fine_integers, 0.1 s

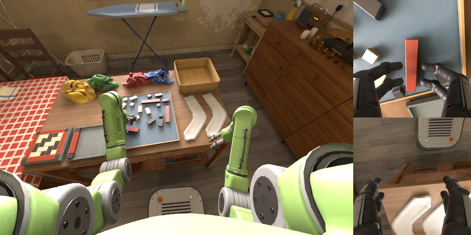R 359 -285 71, 0 0 -100, 0 100 0, 126, tips 18 -74 147, 18 74 147, -18 74 147, -18 -74 147. L 514 264 34, 0 0 -100, -97 25 0, 34, tips 18 25 130, 18 -25 131, -18 -25 131, -18 25 131. Base. Camera 103 -5 745, 55 -4 -84, -8 -100 0
35903,-28530,7146,4,-31403,4,12610,1842,-7383,14667,1842,7365,14673,-1842,7365,14673,-1842,-7365,14673,51376,26426,3435,19226,-24835,-78,3413,1842,2474,13047,1842,-2539,13091,-1842,-2496,13084,-1842,2533,13111,0,0,0

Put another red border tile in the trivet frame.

35927,-28535,7133,5,-31391,5,12610,1842,-7381,14668,1842,7362,14675,-1842,7362,14674,-1842,-7362,14674,51367,26456,3441,19199,-24848,-44,3438,1842,2488,13049,1842,-2527,13096,-1842,-2439,13073,-1842,2461,13102,-20,17,-1
